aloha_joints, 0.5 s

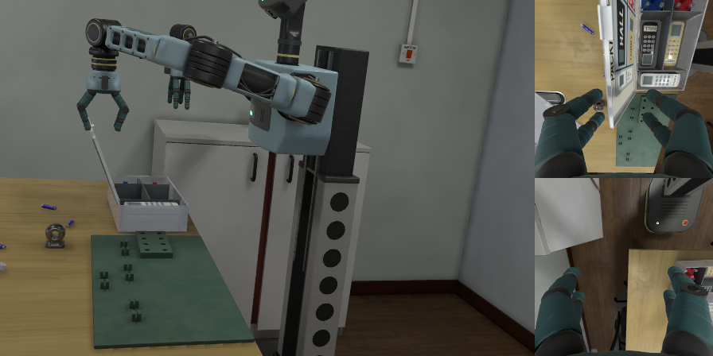R joints 112 109 -83 130 -77 116 114, 273 -420 272, 0 0 -100, 0 100 0, 112, tips 19 -66 131, 19 66 131, -19 66 131, -19 -66 131. L joints 105 16 -94 67 -76 97 -127, 539 63 264, -2 0 -100, -100 -2 2, 56, tips 18 37 131, 19 -36 131, -19 -35 131, -19 35 131. Torso joints 638. Base. Camera 623 1634 525, -31 -92 -23, -95 29 10
[1.840, 0.276, -1.634, 1.173, -1.323, 1.691, -2.217, 0.50, 0.018, 0.037, 0.131, 0.019, -0.036, 0.131, -0.019, -0.035, 0.131, -0.019, 0.035, 0.131, 1.956, 1.899, -1.450, 2.276, -1.338, 2.018, 1.993, 1.00, 0.019, -0.066, 0.131, 0.019, 0.066, 0.131, -0.019, 0.066, 0.131, -0.019, -0.066, 0.131, 0.638, 0.000, 0.000, 0.000]

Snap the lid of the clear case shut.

[1.786, 0.333, -1.659, 1.311, -1.364, 1.613, -2.147, 0.54, 0.018, 0.038, 0.131, 0.019, -0.038, 0.131, -0.019, -0.038, 0.131, -0.019, 0.038, 0.131, 1.956, 1.901, -1.449, 2.277, -1.337, 2.019, 1.993, 1.00, 0.019, -0.066, 0.131, 0.019, 0.066, 0.131, -0.019, 0.066, 0.131, -0.019, -0.066, 0.131, 0.638, 0.000, 0.000, 0.000]
